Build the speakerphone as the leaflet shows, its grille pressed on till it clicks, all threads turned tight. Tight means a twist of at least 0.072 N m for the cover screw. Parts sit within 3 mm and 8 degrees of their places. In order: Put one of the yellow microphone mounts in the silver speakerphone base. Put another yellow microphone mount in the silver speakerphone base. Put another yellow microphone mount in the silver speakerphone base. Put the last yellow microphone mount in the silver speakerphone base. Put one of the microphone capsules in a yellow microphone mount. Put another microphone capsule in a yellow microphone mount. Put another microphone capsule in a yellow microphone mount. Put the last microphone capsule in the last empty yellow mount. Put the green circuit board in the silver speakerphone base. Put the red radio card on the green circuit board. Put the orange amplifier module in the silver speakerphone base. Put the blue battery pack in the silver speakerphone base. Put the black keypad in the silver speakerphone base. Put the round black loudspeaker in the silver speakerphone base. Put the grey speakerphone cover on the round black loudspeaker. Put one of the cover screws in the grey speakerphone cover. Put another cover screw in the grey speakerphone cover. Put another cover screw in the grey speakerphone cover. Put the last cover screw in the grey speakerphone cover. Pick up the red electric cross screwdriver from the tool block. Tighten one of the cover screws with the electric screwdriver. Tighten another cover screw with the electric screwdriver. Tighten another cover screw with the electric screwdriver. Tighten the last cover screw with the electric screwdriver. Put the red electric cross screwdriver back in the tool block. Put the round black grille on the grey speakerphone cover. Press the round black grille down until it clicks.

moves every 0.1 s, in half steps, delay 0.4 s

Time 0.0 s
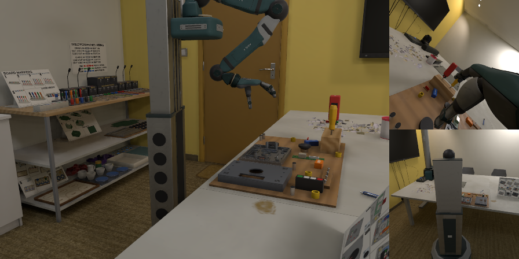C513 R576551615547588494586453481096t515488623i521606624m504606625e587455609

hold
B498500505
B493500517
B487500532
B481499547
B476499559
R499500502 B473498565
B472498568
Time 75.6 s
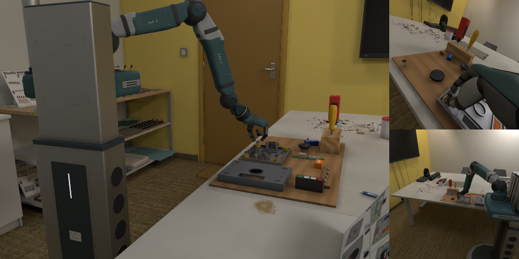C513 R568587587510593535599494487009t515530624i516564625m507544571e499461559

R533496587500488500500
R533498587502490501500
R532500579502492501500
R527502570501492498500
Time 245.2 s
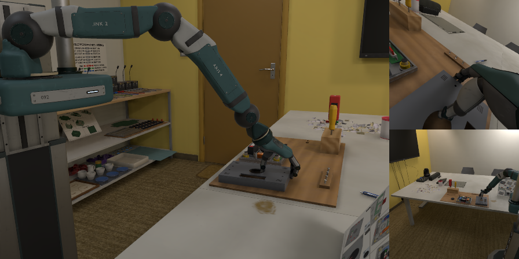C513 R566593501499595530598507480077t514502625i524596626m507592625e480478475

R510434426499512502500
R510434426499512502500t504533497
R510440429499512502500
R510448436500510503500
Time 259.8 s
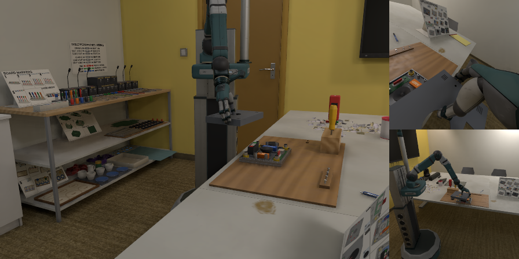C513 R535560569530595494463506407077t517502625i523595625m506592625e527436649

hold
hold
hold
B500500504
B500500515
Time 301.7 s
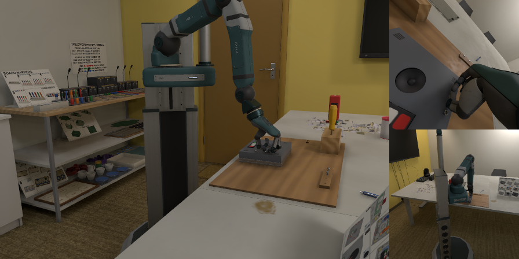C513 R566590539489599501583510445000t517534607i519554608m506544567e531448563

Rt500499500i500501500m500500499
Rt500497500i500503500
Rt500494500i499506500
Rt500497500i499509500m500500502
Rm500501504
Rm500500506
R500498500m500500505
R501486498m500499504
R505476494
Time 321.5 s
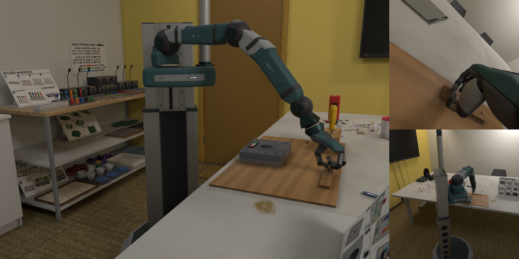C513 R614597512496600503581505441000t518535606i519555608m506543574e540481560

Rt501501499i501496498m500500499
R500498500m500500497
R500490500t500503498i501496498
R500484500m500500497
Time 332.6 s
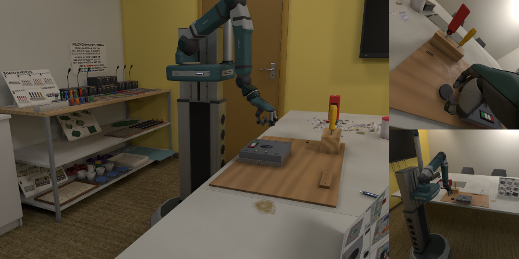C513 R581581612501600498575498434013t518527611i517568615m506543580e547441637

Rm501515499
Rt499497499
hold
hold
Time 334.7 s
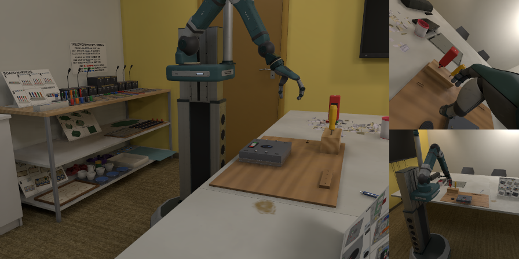C513 R609545610499600498584499446064t515508624i524586625m506587625e540422654

R589482478498494499500
R578486483498494499500
R564494487
R550500489498498499500
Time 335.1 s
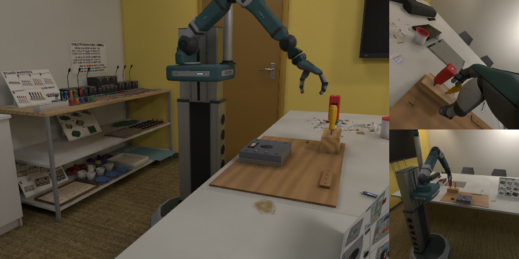C513 R632539605498600497587500452064t515507624i524586625m506587625e548430652

R532508492498498499500
R515512497
R506508499
hold
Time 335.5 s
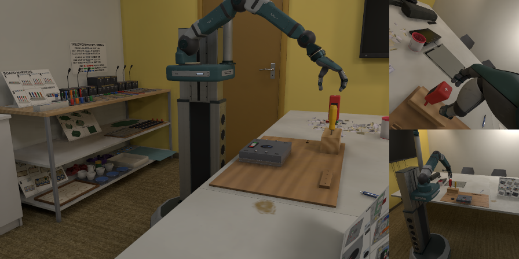C513 R649537601498600497589500455064t515507624i524586625m506587625e556440650

R499500502500500500500
hold
R499502502
R496514502
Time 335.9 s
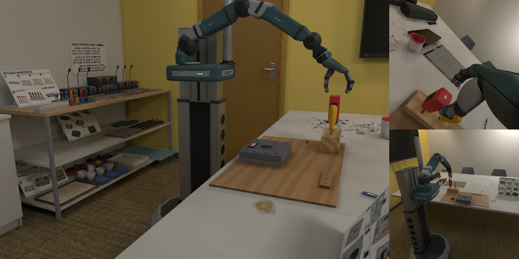C513 R654538600498600496590500456064t515507624i524586625m506587625e558445649

R493530502499498502500
R494546501
R498554499
R500550500
R500540500
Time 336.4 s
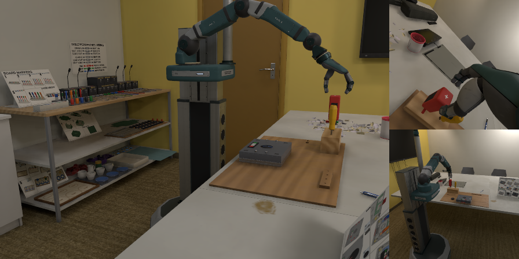C513 R653540600498600497590500456064t515507624i524586625m506587625e559445649

R499526502
R499518502
R500508500
R500502500
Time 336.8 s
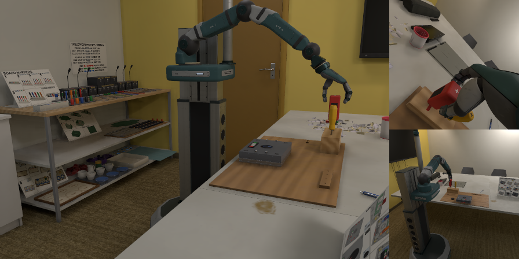C513 R653551600497600496590501457064t515507624i524586625m506587625e561451648

hold
hold
hold
hold
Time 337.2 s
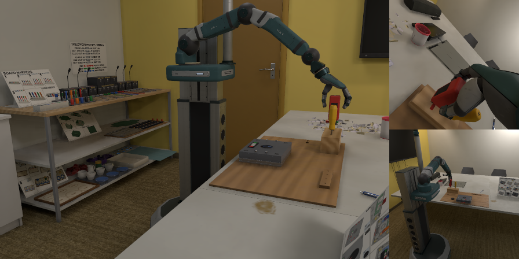C513 R653555600498600496590501457064t515507624i524586625m506587625e562454647

Rt500506500i500495500m500495500
hold
Ri500495500m500495500
Rt500505500i500495500m500495500
Ri500495500m500495500
Rt500504500i500495500m500495500
Rt500504500i500495500m500495500
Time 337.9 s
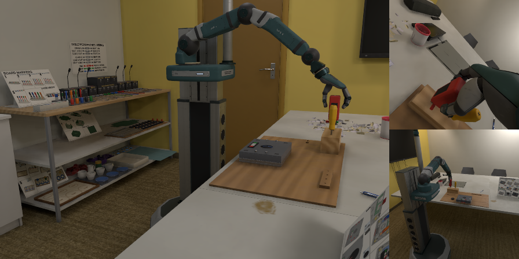C513 R653555600498600496590500457055t515512624i524582625m506582625e562454647

Rt500504500i500495500m500495500
Rt500504500i500495500m500495500
Rt500504500i500498500m500495500
Rt500505499i500497499m500497499
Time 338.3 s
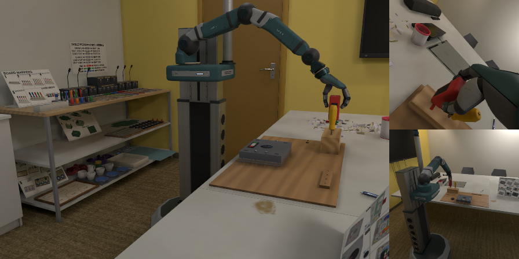C513 R653555600498600496590500457045t515516624i524576625m506577625e562454647

Rt501518496i499492498m500492497
Rt502529492i499486497m500487495
Rt503531490i498485496m499485494
R500486500t503532490i498483496m499484494
R500464500
R500448500
R497442500
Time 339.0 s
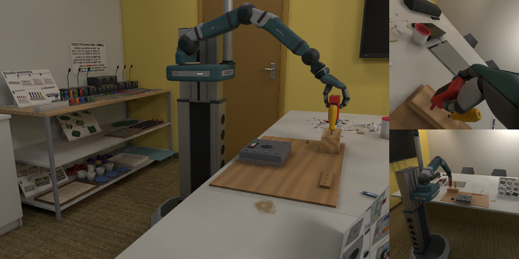C513 R653555600498600496590500457037t515520624i524572625m507572625e562454647

R500442500
R500444500
R488452496500502500500
R467464490500504500500
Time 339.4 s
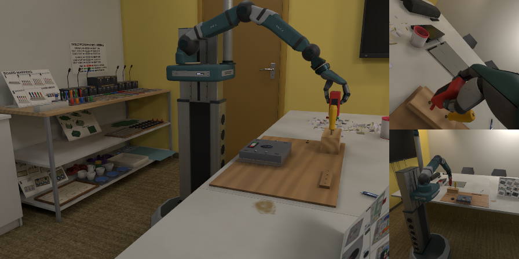C513 R653549600498600496590500457036t516521624i523572625m506572625e561450648

R444480484500508500500
R423490478500510500500
R411494473500512500500
R407498469502514501500
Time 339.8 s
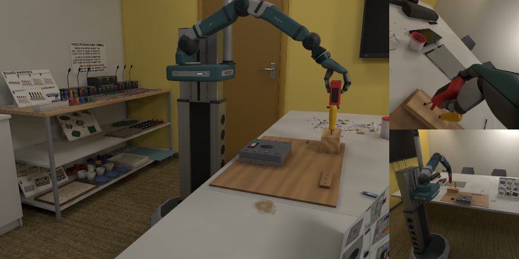C513 R652538600498600496590500456036t516521624i523572625m506572625e557443650

R407500469502514501500
R405500468500514503500
R404500470500514503500
R404502470500514500500
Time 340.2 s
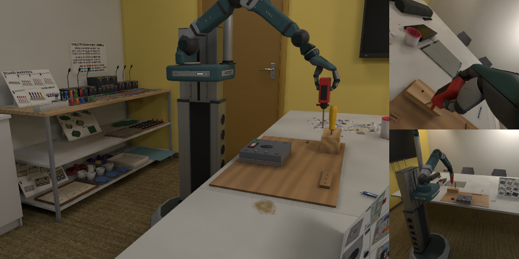C513 R637535595498600496586500450036t516521624i523572625m506572625e549433649

R405502468500516500500
R408502468502516501500
R414504470502514501500
R423506475502514501500
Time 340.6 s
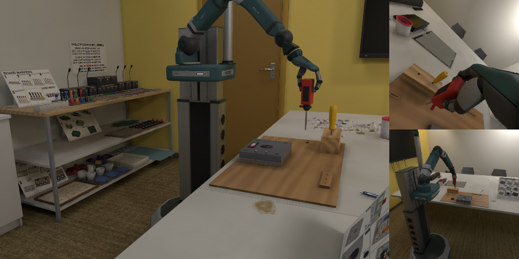C513 R616536589497600497581501441036t516521624i523572625m506572625e540426647

R437510480502512501500
R450514483499508502500
R467516487499504502500
R485516493
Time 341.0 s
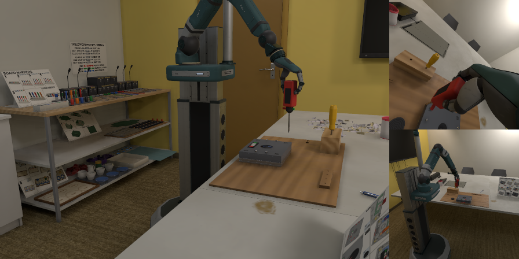C513 R597537583497600498573500432036t516521624i523572625m506572625e532421646

R496510499500502500500
R499504502
hold
hold
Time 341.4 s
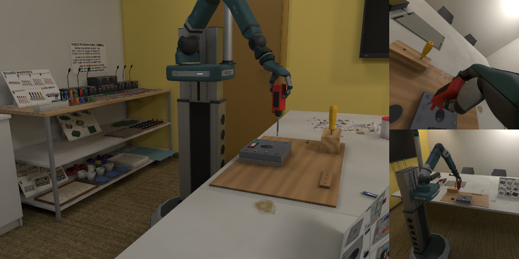C513 R586540579496600498568501427036t516521624i523572625m506572625e528421644

hold
R500498503
R502502507500498500500
R501504506
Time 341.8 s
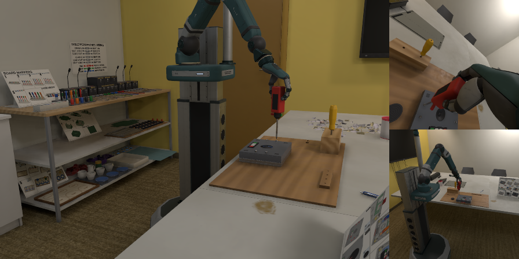C513 R585542579497600498568501426036t516521624i523572625m506572625e529421643

R500506503
R500506500
R500504500
Rt502532490m500485495
R499500502
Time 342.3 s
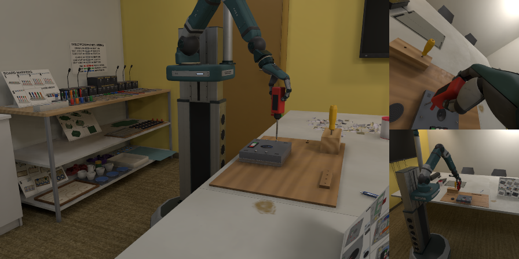C513 R586543580496600498568501427036t516521624i523572625m506572625e529422643

hold
hold
R500504500
R500508500
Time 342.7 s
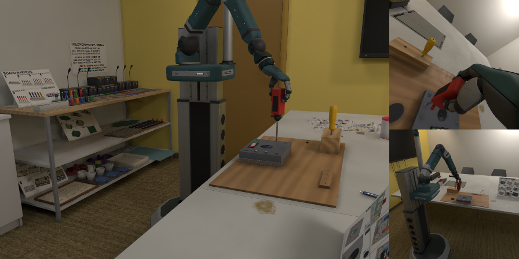C513 R586544580496600498568501427036t515521624i523572625m506572625e530422642

R499508502
hold
hold
hold
R497508500
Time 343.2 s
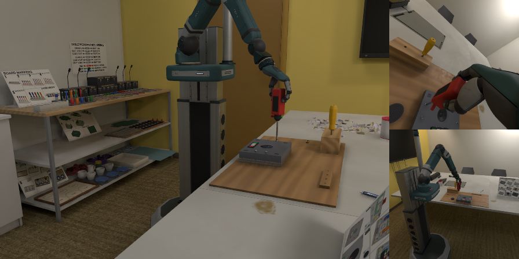C513 R586544580497600498568501427036t515521624i523572625m507572625e530423642

hold
R499508502
hold
hold
